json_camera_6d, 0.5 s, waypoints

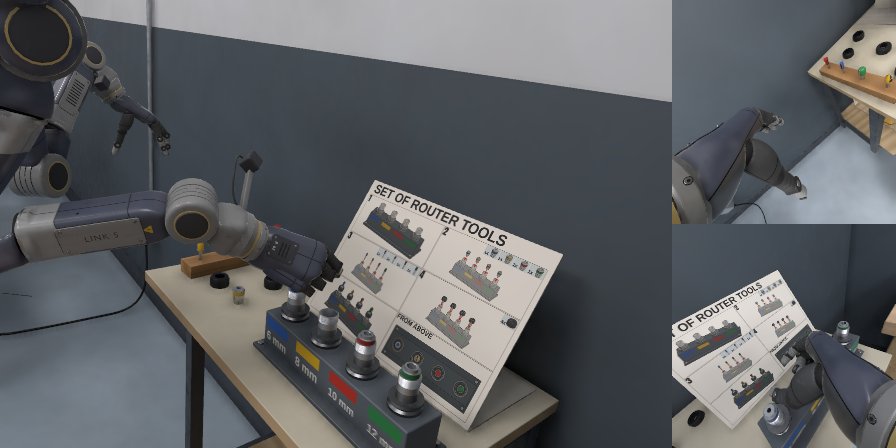R -28 71 816, 25 37 90, 91 23 -35, 25, tips 15 19 124, 15 75 126, 6 44 74, -10 40 66, -21 39 60. L -486 -182 1266, -11 94 34, -89 6 -46, 96, tips 15 12 123, 21 -106 124, 4 -106 125, -13 -107 122, -28 -104 102. Base. Camera 529, 11 -93 -34
{"right": {"position": [-0.028, 0.071, 0.816], "rotation": [0.335, -0.902, 0.273, 0.908, 0.231, -0.350], "gripper": 0.025, "thumb": [0.015, 0.019, 0.124], "index": [0.015, 0.075, 0.126], "middle": [0.006, 0.044, 0.074], "ring": [-0.010, 0.040, 0.066], "little": [-0.021, 0.039, 0.060]}, "left": {"position": [-0.486, -0.182, 1.266], "rotation": [0.450, 0.347, -0.823, -0.887, 0.063, -0.458], "gripper": 0.096, "thumb": [0.015, 0.012, 0.123], "index": [0.021, -0.106, 0.124], "middle": [0.004, -0.106, 0.125], "ring": [-0.013, -0.107, 0.122], "little": [-0.028, -0.104, 0.102]}, "base": [0.000, 0.000, 0.000]}

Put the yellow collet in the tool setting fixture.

{"right": {"position": [-0.121, 0.048, 0.920], "rotation": [0.153, -0.931, 0.331, 0.988, 0.137, -0.069], "gripper": 0.025, "thumb": [0.015, 0.020, 0.124], "index": [0.015, 0.075, 0.126], "middle": [0.006, 0.044, 0.074], "ring": [-0.010, 0.040, 0.066], "little": [-0.022, 0.039, 0.059]}, "left": {"position": [-0.486, -0.182, 1.267], "rotation": [0.450, 0.346, -0.823, -0.887, 0.063, -0.458], "gripper": 0.096, "thumb": [0.015, 0.012, 0.123], "index": [0.021, -0.106, 0.124], "middle": [0.004, -0.106, 0.125], "ring": [-0.013, -0.107, 0.122], "little": [-0.028, -0.104, 0.102]}, "base": [0.000, 0.000, 0.000]}
